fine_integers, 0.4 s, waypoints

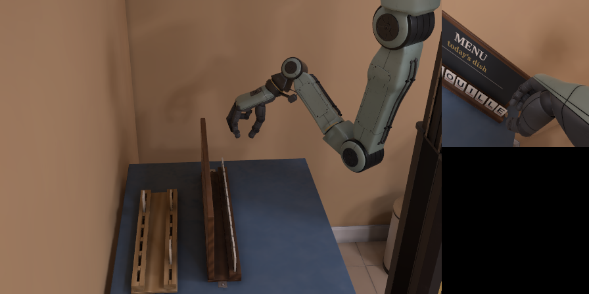R 434 -290 177, 15 1 -99, 99 -1 15, 27, tips 19 33 149, 30 79 150, 8 79 150, -14 48 80. Camera 616 1314 1060, -6 -86 -50, -100 6 0
43384,-29019,17690,21536,21424,1751,2720,1922,3287,14897,3043,7921,15001,811,7912,14979,-1353,4845,7950

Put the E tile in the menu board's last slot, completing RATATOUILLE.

42766,-29082,18429,21525,21451,1567,2695,1930,3303,14909,3047,7881,15059,807,7863,15025,-1357,4867,7879
